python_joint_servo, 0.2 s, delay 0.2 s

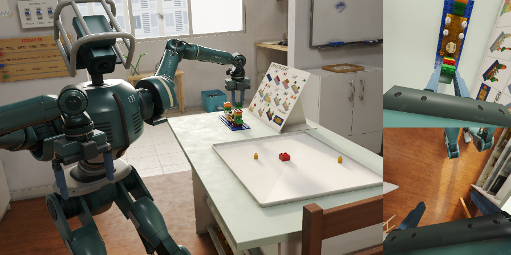R joints 121 62 -97 124 -66 99 -117, 343 -237 182, 0 0 -100, 0 100 0, 110. L joints 46 137 -80 81 -62 74 90, 23 725 127, -9 6 -99, 56 83 0, 31. Torso joints 259. Base. Camera 1091 -579 558, -70 65 -31, 69 72 -7
right.servo_j([2.114, 1.075, -1.694, 2.160, -1.158, 1.721, -2.040])
right.gripper.move(0.110)
left.servo_j([0.804, 2.384, -1.402, 1.417, -1.080, 1.298, 1.569])
left.gripper.move(0.031)
torso.move(0.259)
base.move(0.000, 0.000, 0.000)

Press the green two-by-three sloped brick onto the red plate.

right.servo_j([2.113, 1.074, -1.695, 2.161, -1.159, 1.721, -2.039])
left.servo_j([0.815, 2.357, -1.427, 1.374, -1.089, 1.300, 1.580])
left.gripper.move(0.000)
